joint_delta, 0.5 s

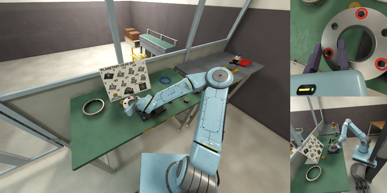R joints 27 58 88 137 68 -51 98, 424 299 162, 43 63 -65, 83 -56 0, 36. Torso joints 543. Base. Head 2 46. Camera 21 187 672, 70 2 -72, 3 -100 0

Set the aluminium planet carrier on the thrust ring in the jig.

R655481499455544634318464 B500500500
